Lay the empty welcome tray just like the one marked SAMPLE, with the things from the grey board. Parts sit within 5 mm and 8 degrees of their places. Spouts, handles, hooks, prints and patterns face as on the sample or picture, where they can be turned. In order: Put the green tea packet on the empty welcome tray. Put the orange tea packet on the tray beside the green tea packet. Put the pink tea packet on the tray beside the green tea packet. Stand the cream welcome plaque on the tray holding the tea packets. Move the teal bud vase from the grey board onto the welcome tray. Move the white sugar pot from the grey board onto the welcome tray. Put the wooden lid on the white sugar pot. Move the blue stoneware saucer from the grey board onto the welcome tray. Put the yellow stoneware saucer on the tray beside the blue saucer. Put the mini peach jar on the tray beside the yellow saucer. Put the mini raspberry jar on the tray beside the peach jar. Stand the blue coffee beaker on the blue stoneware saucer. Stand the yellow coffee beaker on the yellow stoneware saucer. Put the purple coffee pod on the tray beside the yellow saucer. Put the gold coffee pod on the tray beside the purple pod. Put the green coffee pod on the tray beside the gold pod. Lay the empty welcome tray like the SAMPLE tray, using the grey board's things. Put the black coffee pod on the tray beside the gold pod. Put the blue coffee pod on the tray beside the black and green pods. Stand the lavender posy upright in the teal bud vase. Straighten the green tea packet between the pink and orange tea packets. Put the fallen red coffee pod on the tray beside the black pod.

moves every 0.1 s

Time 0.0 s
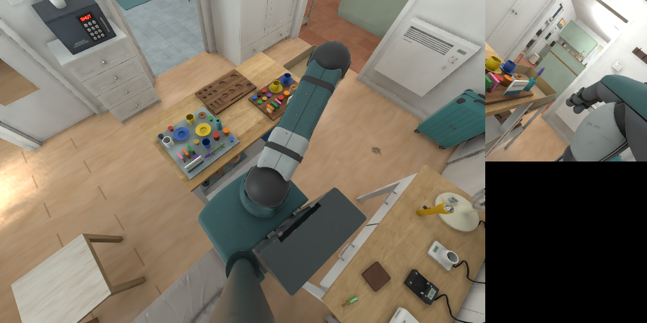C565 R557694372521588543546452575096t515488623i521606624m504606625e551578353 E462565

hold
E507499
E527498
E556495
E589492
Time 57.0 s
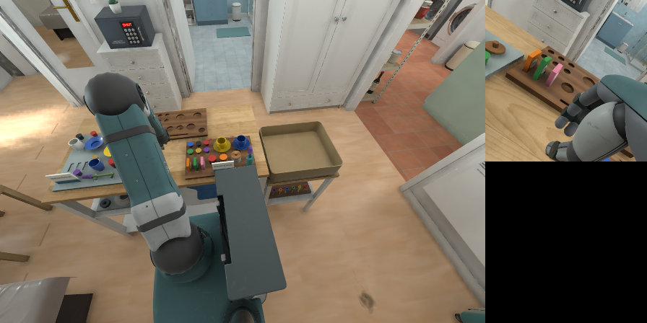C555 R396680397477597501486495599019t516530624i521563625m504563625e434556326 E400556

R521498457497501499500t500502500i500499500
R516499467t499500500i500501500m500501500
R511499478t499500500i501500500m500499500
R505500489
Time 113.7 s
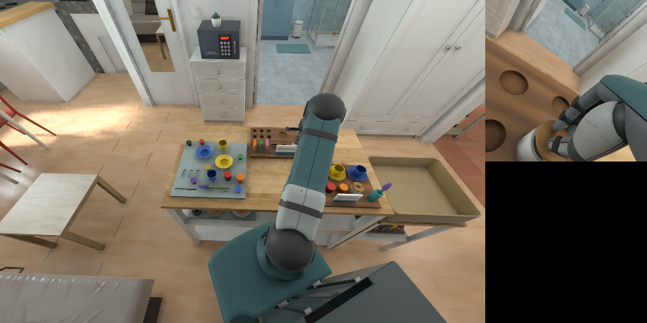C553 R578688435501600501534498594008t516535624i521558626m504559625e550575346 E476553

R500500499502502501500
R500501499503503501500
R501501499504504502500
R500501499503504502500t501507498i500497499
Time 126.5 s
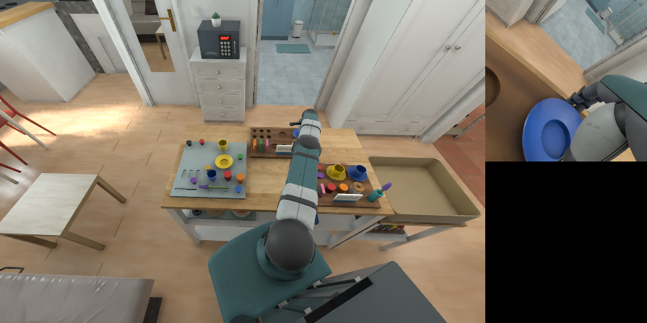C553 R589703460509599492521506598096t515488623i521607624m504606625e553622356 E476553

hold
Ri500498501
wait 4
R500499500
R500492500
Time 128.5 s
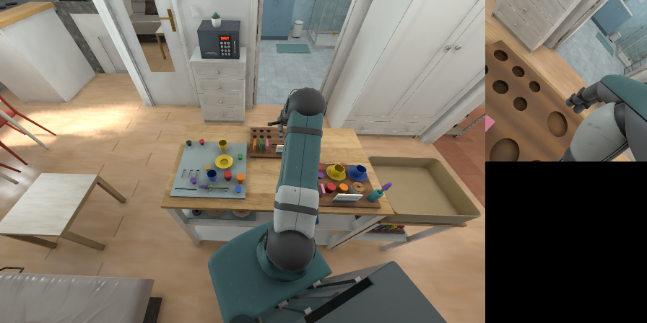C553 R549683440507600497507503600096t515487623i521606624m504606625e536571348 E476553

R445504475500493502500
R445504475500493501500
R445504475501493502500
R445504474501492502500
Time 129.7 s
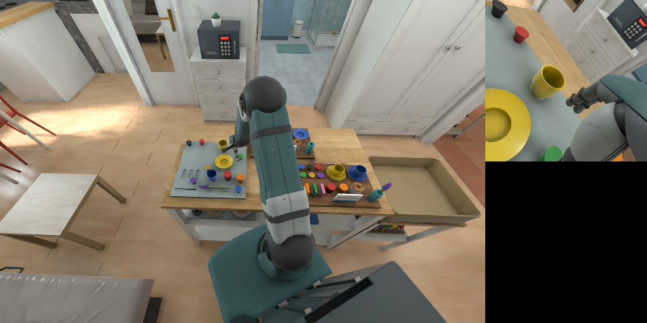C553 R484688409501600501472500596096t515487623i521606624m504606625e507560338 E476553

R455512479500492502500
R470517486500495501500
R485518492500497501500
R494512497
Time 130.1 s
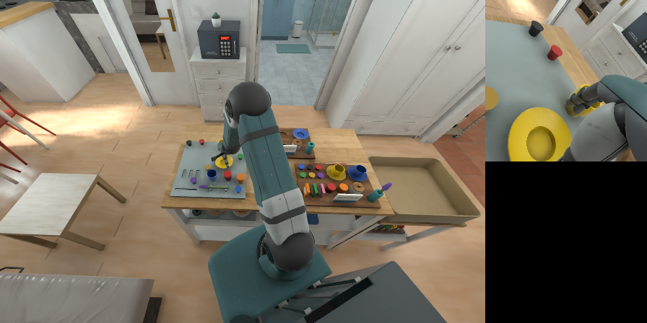C553 R471694403500600501464499593096t515487623i521606624m504606625e500564339 E476553

hold
hold
hold
R500506500
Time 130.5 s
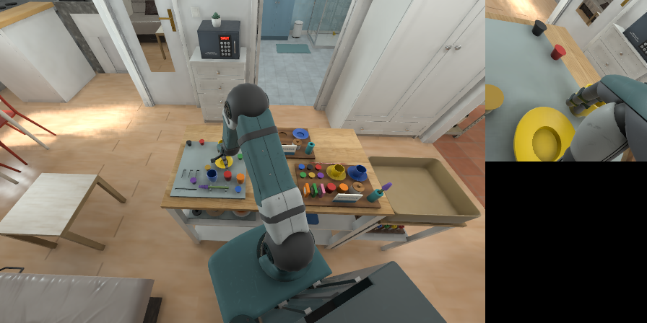C553 R471695403500600501464499593096t515487623i521606624m504606625e499565339 E476553

R500512500
R501516500
R501514501
R501509501
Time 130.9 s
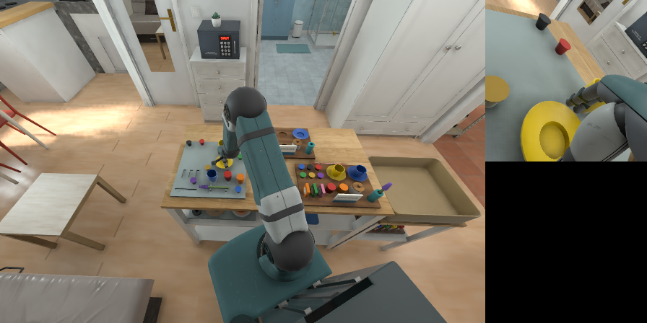C553 R471701403500600501464499593096t515487623i521606624m504606625e498569342 E476553

R500504500
hold
R500500499500500500500t500510501i500495501m500495500
hold
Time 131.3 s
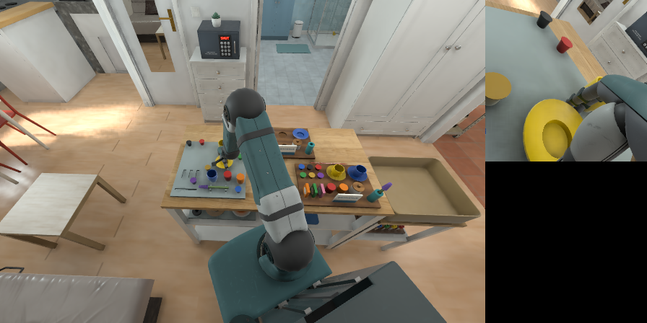C553 R471702403500600501464499593096t515489623i521604625m504606625e498569343 E476553

Rt500509501i500493501m500495500
Rt500501501i500498501m500495500
Rt500506501i500495501m500498500
Rt500512502i500493502m500498501
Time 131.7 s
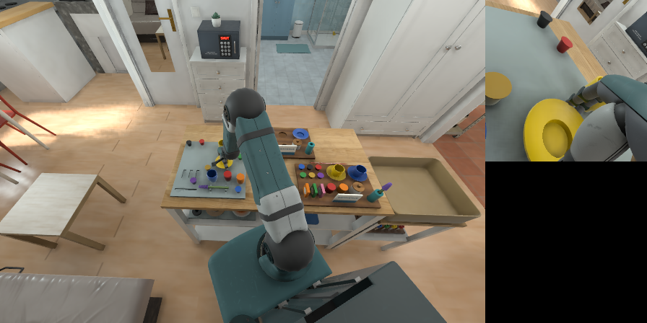C553 R471702403500600501464499593094t515492624i521602625m504601625e498569343 E476553

Rt500514502i500492502
hold
Rt500511502m500497500
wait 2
R500491501
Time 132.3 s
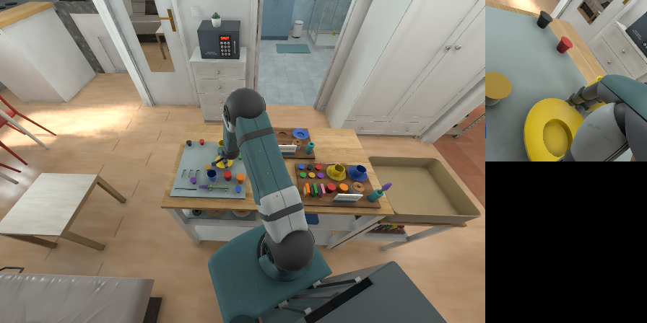C553 R471702403500600501464499593094t515494624i522603625m504602625e498569342 E476553

R501481501
R507468505500502500500
R516461510500504500500
R530467519500507500500
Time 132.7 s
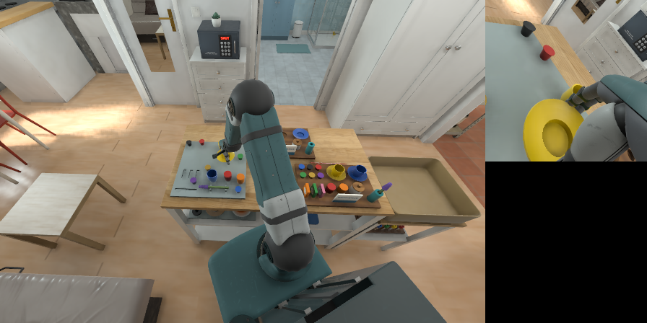C553 R474691405500600501466499594094t515494624i522603625m504602625e502562338 E476553

R542479526500509500500
R549491531500511500500
R551496532500511500500
R552499532500511500500
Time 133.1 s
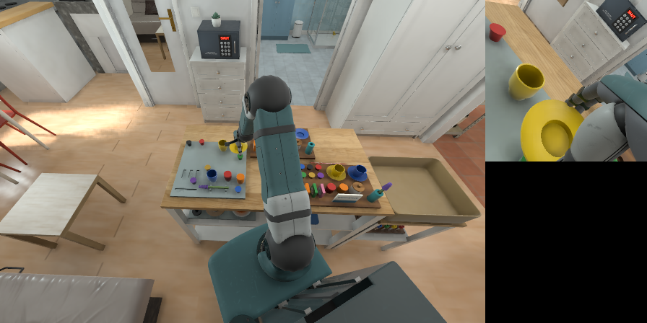C553 R494685418500600501482499598093t515494624i522603625m504602625e511560339 E476553

R553498533500511500500t502511501i498492501
R553499533500510500500
R553499532500510499500
R553499532501509499500
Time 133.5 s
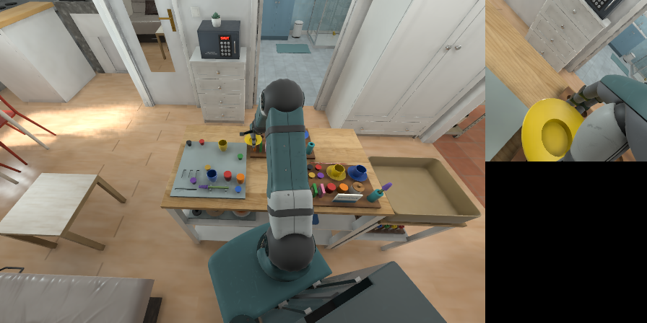C553 R514685431500600500496500600093t516495624i521603624m504602625e520565344 E476553

R553498532501509499500
R553499532500509500500t499510501i500492502
R552498532500509500500
R552498532501508500500
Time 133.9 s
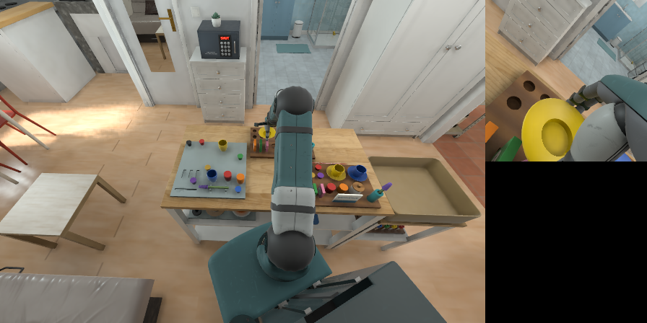C553 R535684444500600500509500600092t516495624i521603624m504602625e530572349 E476553

R552499532501507499500
R552502531501507499500
R549507530500507500500
R540521524500506500500
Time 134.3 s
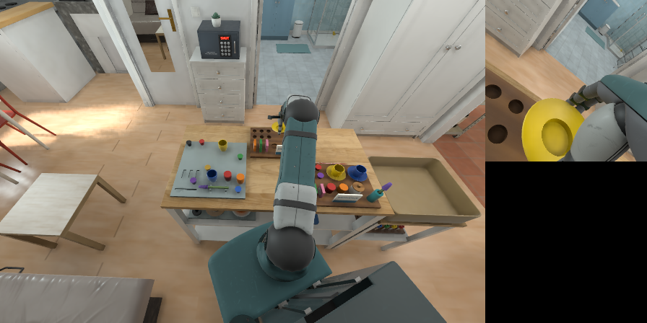C553 R555686457500600500519500598092t515495624i521603624m504602625e538584354 E476553

R529534517
R516535509501502499500
R507526504
R501513501
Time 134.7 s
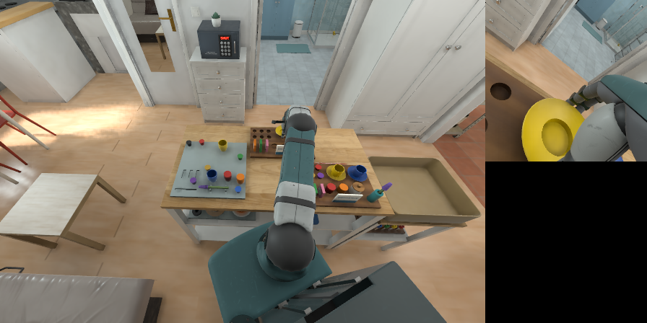C553 R561698460500600500521500598092t515495624i521603624m504602625e542599357 E476553

hold
hold
R499500499
hold
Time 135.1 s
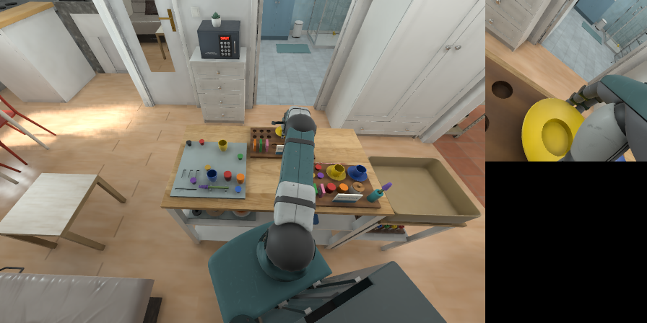C553 R561699460500600500521499598092t515495624i521603624m504602625e542600358 E476553

Rt498509501m502497500
R500499500500500500500
R500500500500501501500
R500500500500502502500
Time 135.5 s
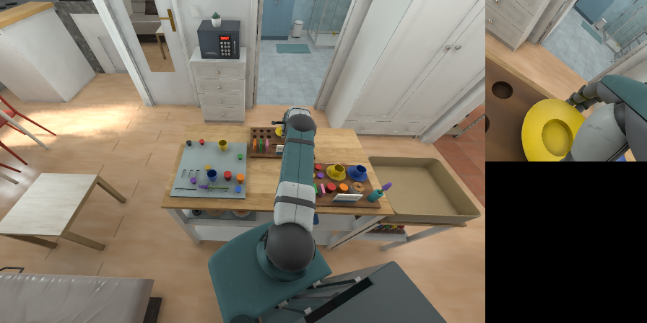C553 R561699460500600500522500598093t514495624i522603624m505602625e542600358 E476553

R501501499500503502500t501509502m500497501
R501501499500504503500
R501501499500504503500
R500501500500503502500
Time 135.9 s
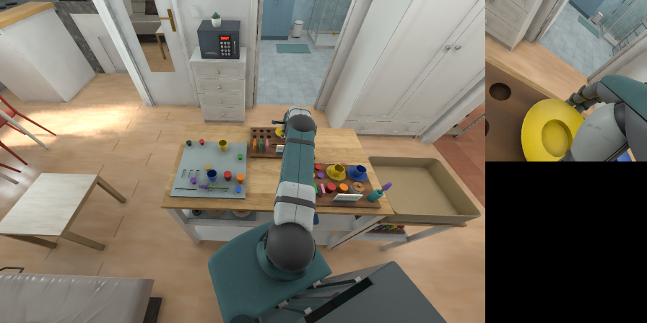C553 R561700460496600500527501596093t514494624i522602625m504601626e543600358 E476553

R500503500
R500507500
R500509500t502511501
R500509500
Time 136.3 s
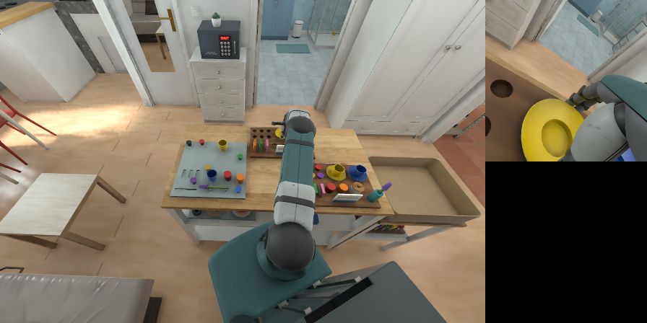C553 R561702460496600500528501596093t515494624i522602625m504601626e543602358 E476553

R500505500
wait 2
Rt500508502i499494502m500498500
Rt500502501i500498501m500499500
Rt500499500i500501500m500501500
R500502499t500497499i500503499m500503500
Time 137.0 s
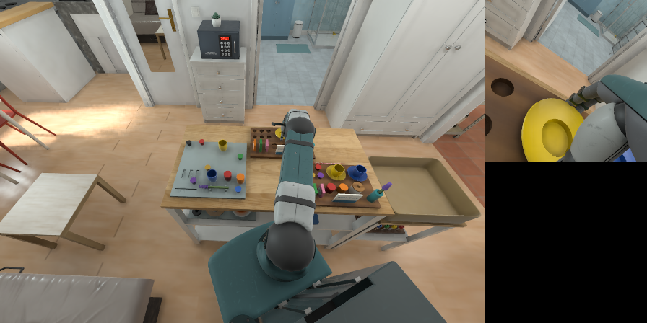C553 R561703460496600501528501596095t515493624i522604625m504602626e543603358 E476553

Rt500496499i500504498m500504500
Rt500493499i500503499m500504500
Rt500495499i500501500m500504500
Rt500498500
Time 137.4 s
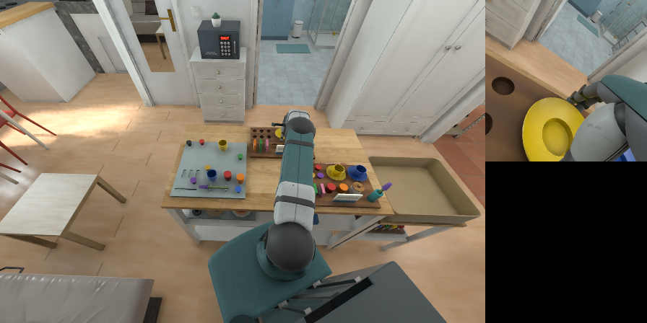C553 R561703460496600501528500596096t515487622i522608623m504605626e543603358 E476553

Ri500498501m500503500
Rt500501501
Rm499503499
hold
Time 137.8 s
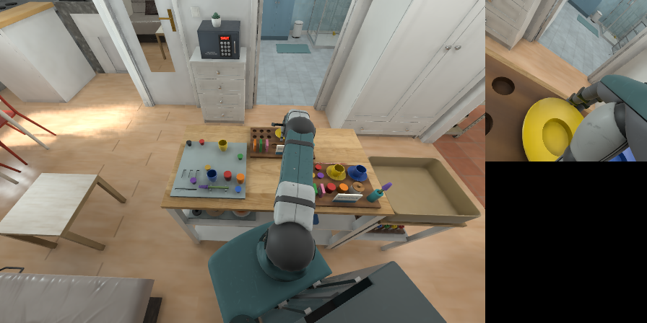C553 R561703460496600501528500596096t515487623i522606624m504608625e543603358 E476553

R500499501
R500492500
R499482499m500499500
R496468495m500498500
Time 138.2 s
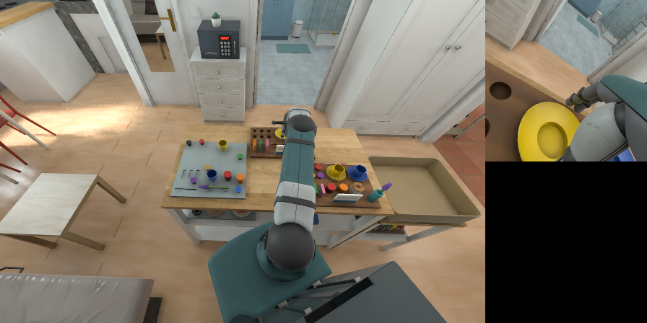C553 R561699459496600501528501596096t515488623i522606624m504608625e543601357 E476553

R491460488500499500500t500510501i499495501m501492500
R481465476500498500500t500516501i499488501m501487500
R471477464500496500500t500515501i500486501m500487501
R466489457499495499500t500513500i500488500m500487500
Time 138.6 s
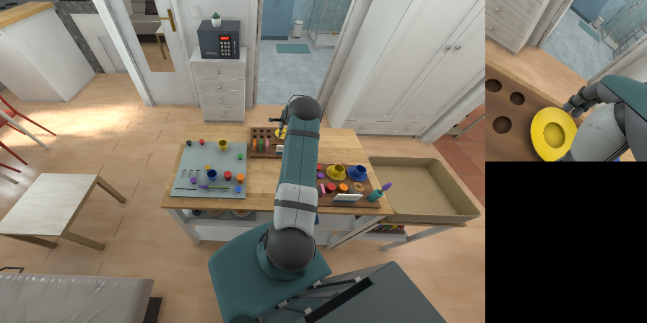C553 R553686449496600501524500597076t515503624i521593626m504595625e539581352 E476553

R464496455499494499500t500513500i500489500m500488500
R463501454499494499500t500512500i500489500m500488500
R463502454500494499500t500506500i500489500m500489500
R463501454500494500500t500504500i500496500m500495500
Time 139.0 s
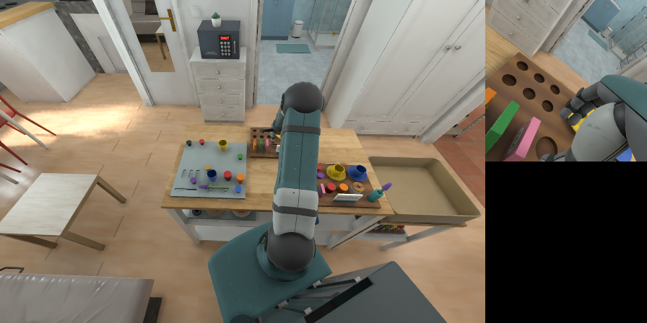C553 R538686430497600502516499599051t515514624i521580626m504580625e533567345 E476553

R463501454499493500500t500498500m500499500
R463501455499493499500t500503500i500498500m500499500
R463501455500492499500t500501500i500498500m500497500
R463501455500492499500t500503500i500497500m500499500
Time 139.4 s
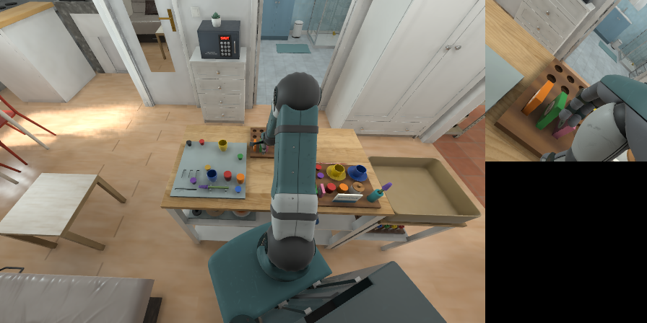C553 R524686411498600502505498600047t515516624i521578626m504578625e527558339 E476553

R462501454499491500500t500499500i500499500
R462501455499491500500t500501500m500499500
R462501455500490500500t499500500m500499500
R462501455500489500500t500501500
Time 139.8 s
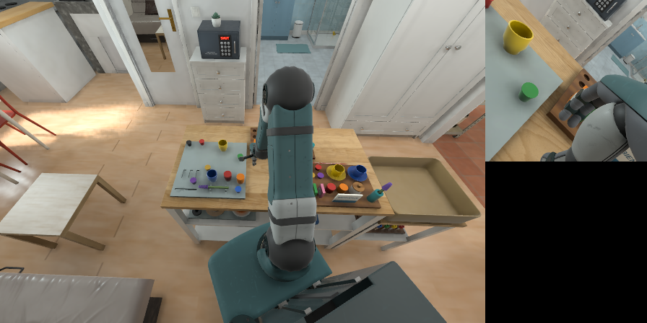C553 R509687393499600502492498600046t515516624i521577626m504578625e520553333 E476553

R463501455500489500500
R464501456500489500500
R468502461500489500500
R477507473500492500500
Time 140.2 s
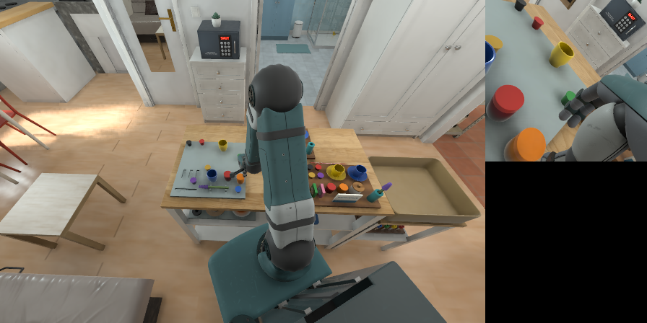C553 R496687376500600502477498597046t515517624i521577626m504578625e512550328 E476553

R486511485500495500500
R493509494
hold
hold
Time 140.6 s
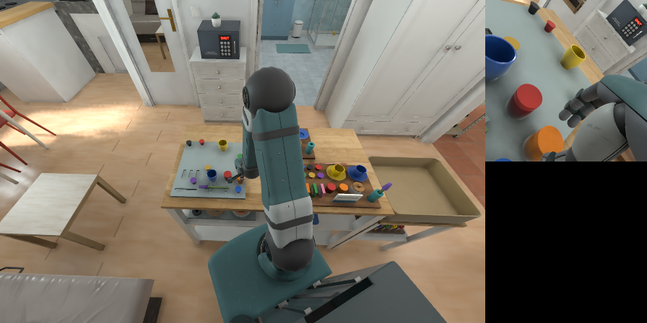C553 R494690374500600502474498597046t515517624i521577626m504578625e510551330 E476553

hold
R500506501
R500513501
R501516500
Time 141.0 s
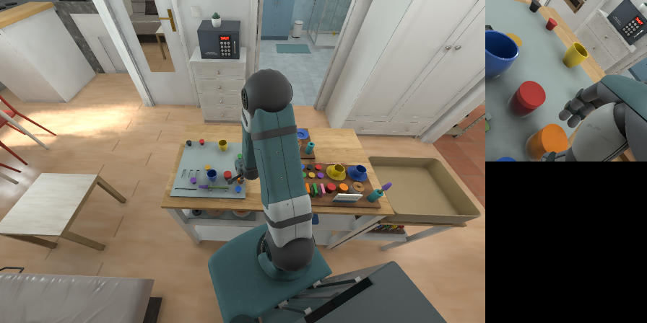C553 R494693374500600502474498597046t515517624i521577626m504578625e509553332 E476553

R501515500
R500509500
hold
R500500500
Rt500505500i500495500m500495500
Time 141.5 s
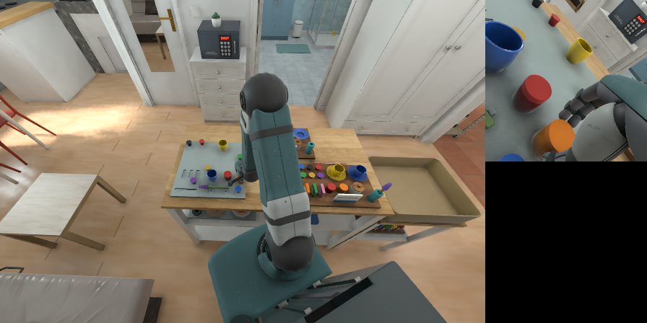C553 R494696374500600502474498597046t515517624i521577626m504578625e508557335 E476553

hold
Ri500494500m500495500
Rt500504500i500494500m500495500
Rt500499500i500499500m500495500
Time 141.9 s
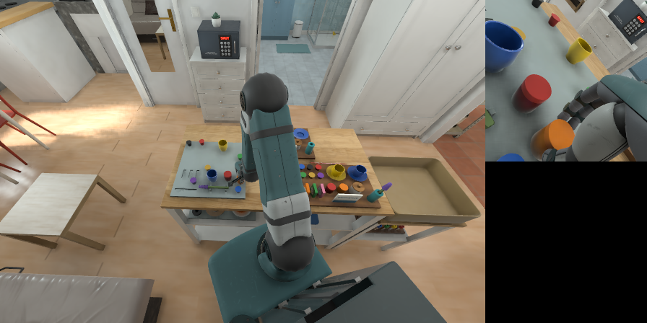C553 R494696374500600502474498597037t515520625i521572626m504572625e508557335 E476553

Rm500495500
Rt500504499i500496499m500500499
Rt501510499i500494499
Rt500507499i500496499m500502500
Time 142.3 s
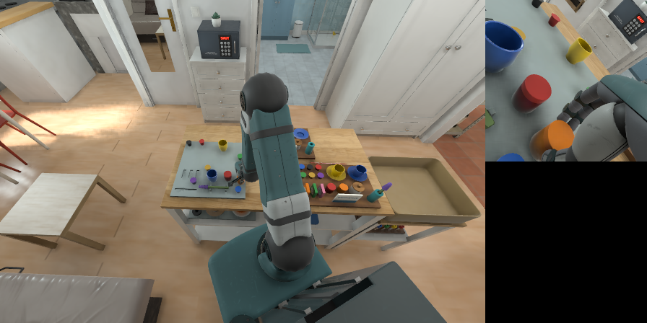C553 R494696374500600502474498597036t515520624i521570625m504571625e508557335 E476553

Rm500499500
Ri500495499
hold
Rt501506499
R500499500
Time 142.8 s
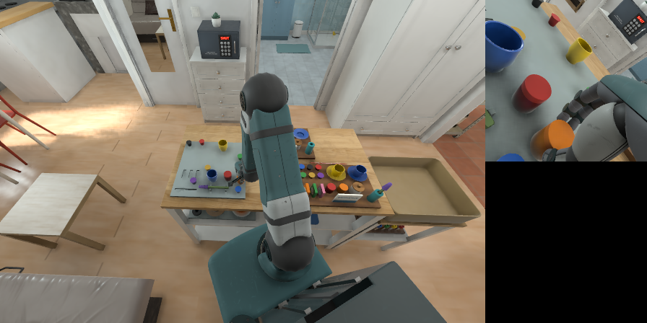C553 R494696374500600502474498597035t515521624i521571625m504571625e508557335 E476553

R500492500
R502485501500501500500t501507499
R508477507500503500500
R517473515500506500500
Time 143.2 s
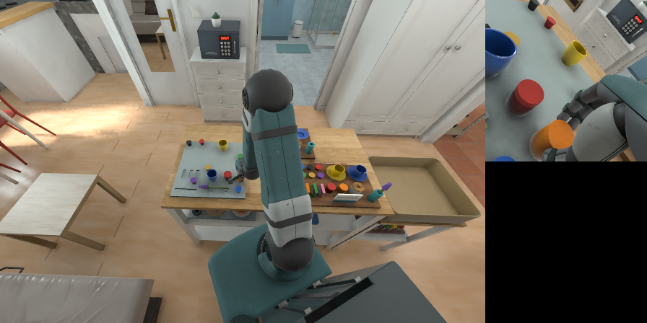C553 R495691375499600502476498597035t515521624i521571625m504571625e510553331 E476553

R527476526500509500500t501508499i499494499
R536482534500511500500
R541487538500511499500
R542487537500511499500
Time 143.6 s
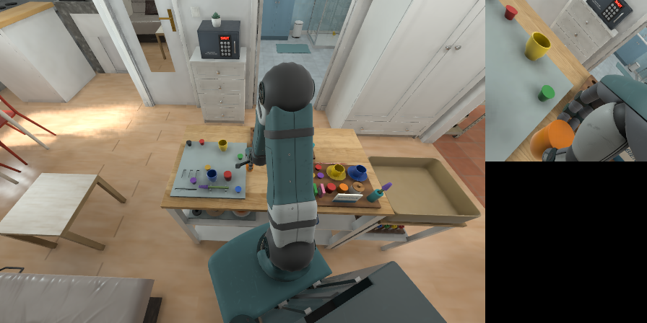C553 R508683387500600502489498599035t515521624i521571626m504571625e518548328 E476553

R542487537500510500500
R543487537500510500500
R543488537500509500500
R543487537501509500500
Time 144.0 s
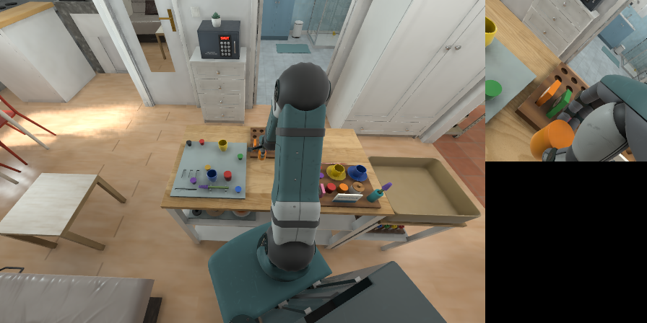C553 R524678402500600502503498600035t515521624i521571626m504571625e526549329 E476553

R542487537501508500500
R542487537500508499500
R542487537500507499500
R542488537501507500500
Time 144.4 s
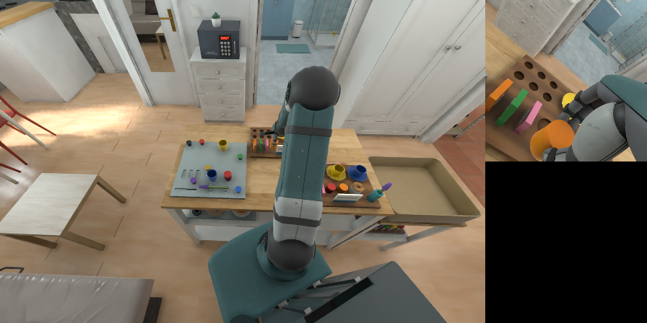C553 R541673418500600501514499599035t515521624i521571626m504571625e532553332 E476553

R542492536501507500500
R541499535501506500500
R535515530500504499500
R527532523500503499500
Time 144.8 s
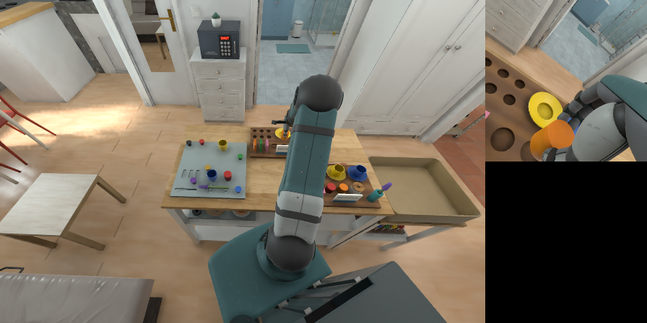C553 R556673432500600502523498597035t515521624i521571626m504571625e539561339 E476553

R516544514
R507547506501501500500
R501537501
R500525499
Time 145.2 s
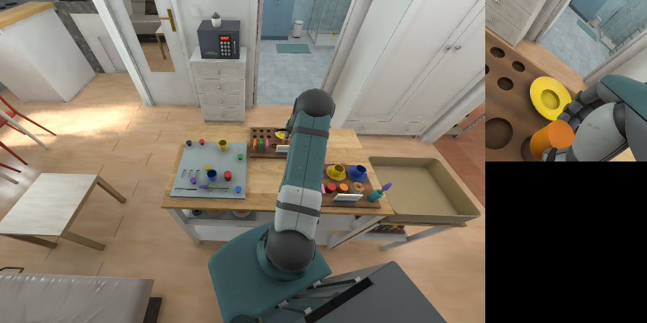C553 R561690435500600501525499597035t515521624i521571626m504571625e542574347 E476553

R500512499
Rt500508499m500498500
hold
hold
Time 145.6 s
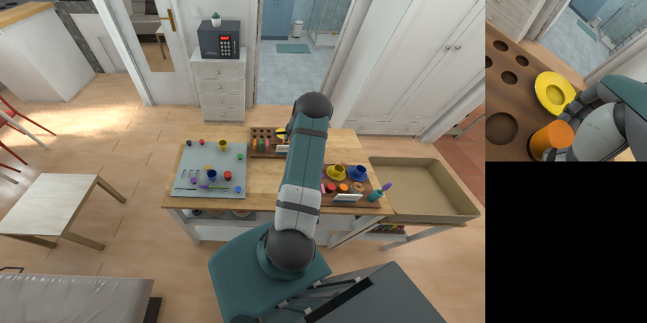C553 R561694435501600502525498597035t515521625i521571626m504571626e543576349 E476553

R500504500
R500509500501500500500
R501511500
R500510500
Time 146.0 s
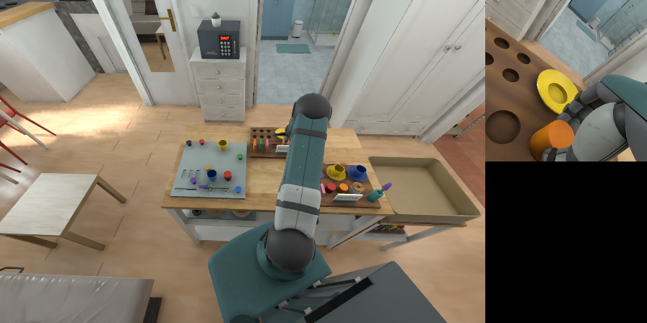C553 R561696435501600503525497597035t515521625i521571626m504571626e543578349 E476553

R500506500
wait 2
Rt500506499i500495499m500498499
Rt500502500i500498500m500499500
Rt500499500i500501500m500501500
Rt500497500i500503500m500504500
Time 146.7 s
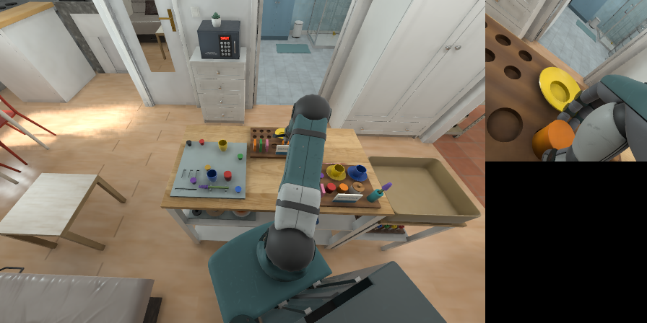C553 R561698435501600503525497597037t515520625i521572626m504572626e543579350 E476553

Rt500495500i500505500m500506500
hold
Rt500498500i500503500
hold
R500499500t500501500
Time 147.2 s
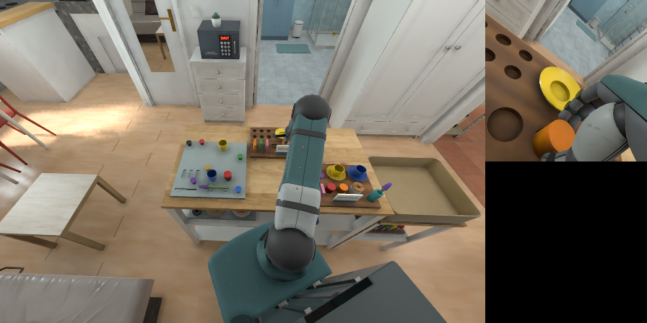C553 R561698435501600503525497597046t515516625i521576626m504577626e543579350 E476553

R500493500m500499500
R499483500
R496470497
R490462493500499500500t500499500i500501500m500501500
